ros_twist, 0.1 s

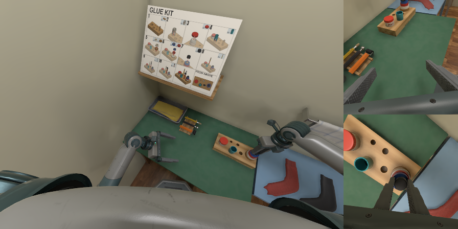R 396 -472 112, 0 0 -100, 7 -100 0, 31. L 364 14 119, 15 -75 -65, -98 -19 0, 127. Base. Head 6 54. Camera 124 6 800, 58 6 -81, 10 -100 0

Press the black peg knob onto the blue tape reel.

right_twist: {linear: {x: 0.000, y: 0.001, z: -0.015}, angular: {x: 0.00, y: 0.00, z: 0.00}}
right_gripper: {position: 0.000}
left_twist: {linear: {x: 0.000, y: 0.000, z: 0.000}, angular: {x: 0.00, y: 0.00, z: 0.00}}
left_gripper: {position: 0.127}
cmd_vel: {linear: {x: 0.000, y: 0.000}, angular: {z: 0.00}}
head: {pan: 0.00, tilt: 0.00}
